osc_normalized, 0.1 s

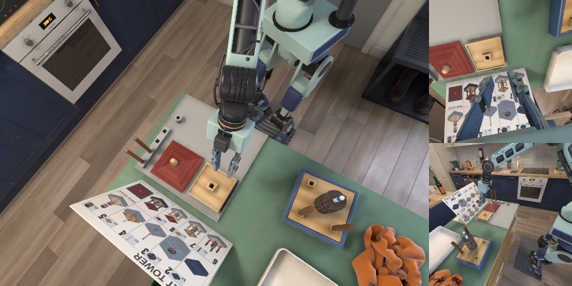R 612 301 232, 35 15 -92, -38 92 0, 33. Base. Camera 679 473 879, -13 -35 -93, -78 62 -13

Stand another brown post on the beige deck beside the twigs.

[0.061, -0.132, -0.015, 0.006, 0.000, -0.004, 0.52, 0.000, 0.000, 0.000]
